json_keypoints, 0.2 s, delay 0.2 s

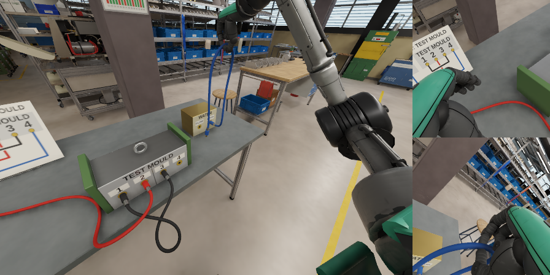R 614 -269 1259, 36 -13 -92, 93 2 36, 0, tips 17 36 105, 19 53 107, 6 45 63, -10 43 56, -22 42 51. L 386 362 1116, 4 -38 -92, -100 -9 0, 96, tips 15 12 123, 21 -106 124, 4 -106 126, -13 -106 122, -28 -105 102. Base. Camera 138 -31 1313, 73 -29 -62, -34 -94 4
{"right": {"points": [570.1, -253.6, 1370.1, 604.4, -269.3, 1255.8, 623.1, -268.9, 1263.1], "thumb": [16.8, 35.6, 105.1], "index": [19.4, 52.7, 107.0], "middle": [6.4, 45.0, 62.8], "ring": [-10.4, 42.6, 55.9], "little": [-22.0, 41.9, 50.7]}, "left": {"points": [381.7, 408.0, 1226.7, 328.4, 356.7, 1115.9, 443.9, 367.1, 1116.1], "thumb": [14.6, 12.0, 122.9], "index": [21.2, -105.8, 123.9], "middle": [3.6, -106.3, 125.5], "ring": [-12.8, -106.4, 121.5], "little": [-28.0, -104.6, 102.1]}, "base": [0.0, 0.0, 0.000]}

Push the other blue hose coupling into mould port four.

{"right": {"points": [570.0, -252.5, 1371.5, 604.7, -268.2, 1257.3, 623.3, -267.7, 1264.6], "thumb": [20.3, 56.9, 92.1], "index": [23.3, 32.1, 92.7], "middle": [6.4, 45.1, 62.7], "ring": [-10.6, 42.8, 55.8], "little": [-21.6, 41.8, 50.6]}, "left": {"points": [381.2, 407.9, 1226.9, 327.9, 356.6, 1116.1, 443.5, 367.0, 1116.4], "thumb": [14.7, 12.3, 123.5], "index": [21.1, -106.2, 124.7], "middle": [3.7, -105.7, 125.4], "ring": [-12.7, -105.9, 121.5], "little": [-28.0, -104.7, 102.2]}, "base": [0.1, 0.0, 0.000]}
